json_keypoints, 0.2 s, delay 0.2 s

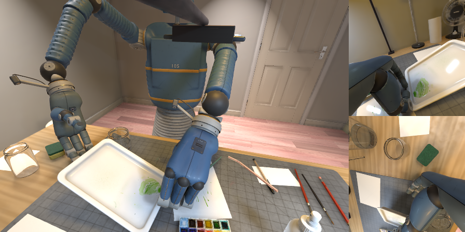R 919 -274 111, 63 75 -20, -7 -20 -98, 135, tips 27 -6 198, 37 155 199, 7 156 200, -22 156 194. L 1011 22 14, 6 -31 -95, -98 17 -12, 0, tips 29 -57 175, 33 -96 178, 11 -70 120, -18 -65 106. Camera 1335 54 445, -89 -4 -45, -6 100 2
{"right": {"points": [844.1, -364.8, 134.6, 924.4, -258.8, 187.0, 914.3, -289.9, 35.0], "thumb": [26.5, -6.0, 198.4], "index": [37.0, 155.0, 199.5], "middle": [7.1, 155.7, 199.6], "ring": [-22.0, 156.2, 193.7]}, "left": {"points": [1003.6, 59.6, 127.6, 1001.6, 23.7, 12.7, 1021.2, 20.3, 15.2], "thumb": [29.5, -57.1, 175.0], "index": [32.7, -95.7, 178.2], "middle": [10.7, -69.9, 119.6], "ring": [-18.1, -64.5, 106.4]}}

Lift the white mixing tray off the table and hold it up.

{"right": {"points": [844.4, -364.6, 134.5, 924.7, -258.6, 186.9, 914.6, -289.7, 35.0], "thumb": [26.7, -6.6, 198.1], "index": [36.9, 155.0, 199.4], "middle": [7.0, 155.3, 199.6], "ring": [-22.0, 156.0, 193.7]}, "left": {"points": [1000.8, 57.1, 113.0, 994.6, 22.2, -2.6, 1023.0, 17.1, 1.1], "thumb": [26.5, -48.1, 180.0], "index": [32.7, -96.0, 178.2], "middle": [10.6, -69.9, 119.7], "ring": [-18.1, -64.5, 106.5]}}
